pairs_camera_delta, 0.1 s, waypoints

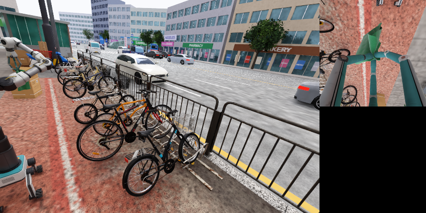R -1603 -417 1498, -22 81 54, -96 -10 -26, 3, tips 0 -3 199, 8 6 199, -8 7 200. Base. Camera 1707, 9 -92 -39

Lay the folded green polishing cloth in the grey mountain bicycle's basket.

position x=+0 y=+0 z=+1 rotation rx=+0.0 ry=+0.0 rz=+0.0 grip=+9 thumb thumb_x=+0 thumb_y=+16 thumb_z=-6 index index_x=-19 index_y=-12 index_z=-9 middle middle_x=+18 middle_y=-13 middle_z=-9 | base forward=+23 left=+1 turn_left=+0.0
